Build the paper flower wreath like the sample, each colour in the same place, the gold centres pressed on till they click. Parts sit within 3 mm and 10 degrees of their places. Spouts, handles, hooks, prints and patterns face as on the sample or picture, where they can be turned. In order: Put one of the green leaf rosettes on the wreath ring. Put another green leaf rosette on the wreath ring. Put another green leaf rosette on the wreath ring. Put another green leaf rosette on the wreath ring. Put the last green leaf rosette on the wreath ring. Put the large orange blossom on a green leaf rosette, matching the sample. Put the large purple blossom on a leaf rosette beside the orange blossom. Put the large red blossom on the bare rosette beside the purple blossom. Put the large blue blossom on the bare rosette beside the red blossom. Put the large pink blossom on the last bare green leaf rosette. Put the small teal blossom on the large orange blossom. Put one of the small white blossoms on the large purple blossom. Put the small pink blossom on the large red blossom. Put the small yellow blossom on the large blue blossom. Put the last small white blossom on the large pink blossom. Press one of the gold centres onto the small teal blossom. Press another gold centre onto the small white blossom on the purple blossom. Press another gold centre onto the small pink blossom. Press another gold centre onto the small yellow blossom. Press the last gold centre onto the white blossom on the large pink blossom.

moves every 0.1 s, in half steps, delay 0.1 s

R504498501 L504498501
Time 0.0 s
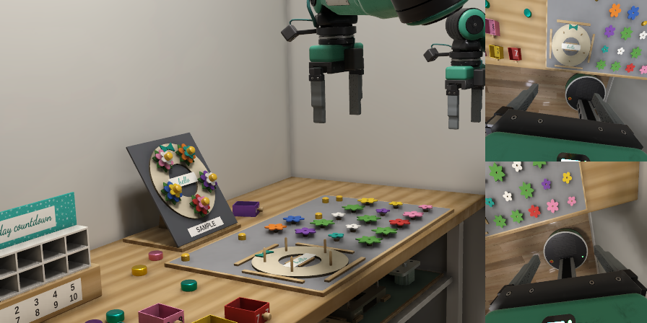C511 R619567676500600500562500579110e705548688 L539550597499600501563500578110e559494506

B501503502
B505509508
B511519517
B517528526
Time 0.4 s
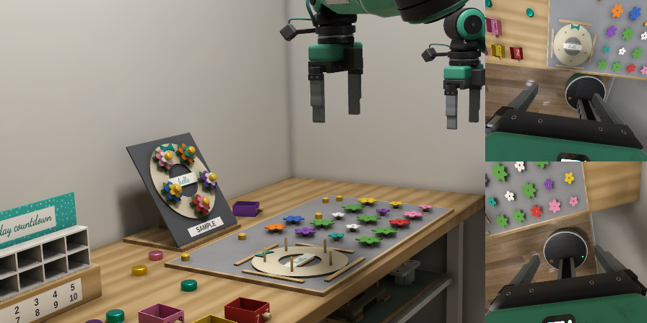C511 R615567674500600500560500580110e699548687 L536549593499600500561500579110e557494502

B521538533
B525545540
B528552546
R501498494 B530556550
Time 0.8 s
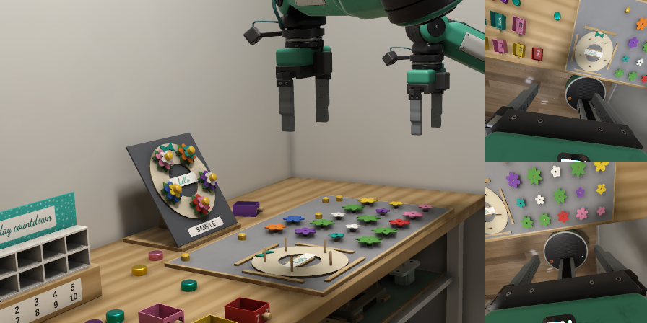C511 R586567657500600500551500586110e669548679 L517550568499600500552500586110e549494480

B531560553
B532562554
B532561554
B532561554
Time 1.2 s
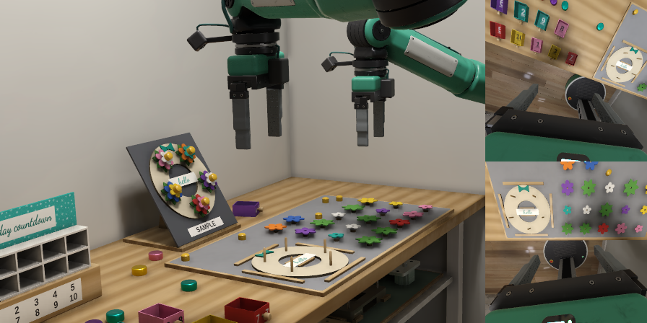C511 R552567628500600500537500593110e631548663 L498550529499600500538500593110e543494447

B530557551
B528553547
B525546541
B521538534
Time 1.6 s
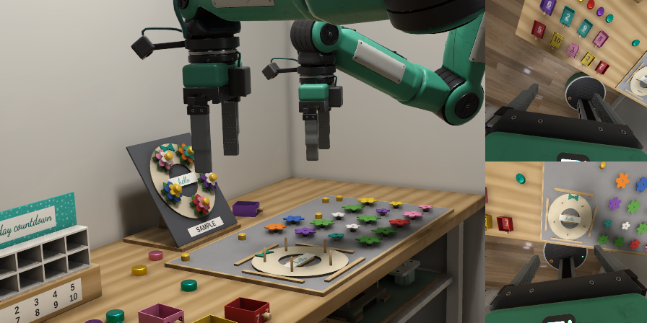C511 R526567598500600500524500597110e599548644 L486550493499600501525500597110e542494418

B517529526
B512520519
B506511510
hold
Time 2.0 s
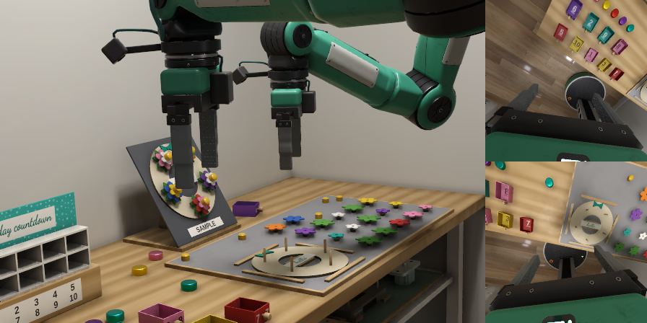C511 R516567585500600500518500598110e587548635 L482550478499600501519500598110e542494406

hold
hold
hold
hold
